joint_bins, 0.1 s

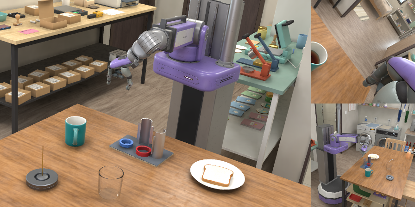R joints -18 96 22 -39 -104 79, 536 41 238, -19 -8 -98, 32 -95 2, 40, tips 15 7 122, 16 88 122, 7 36 87, -9 31 78, -19 32 71. Torso joints 631. Base. Camera 1748 1118 868, -74 -54 -39, -63 77 12

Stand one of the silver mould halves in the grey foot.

119 123 131 131 125 140 110 128 128 128 128 128 128 128 128 128 128 128 128 128 128 128 128 128 128 128
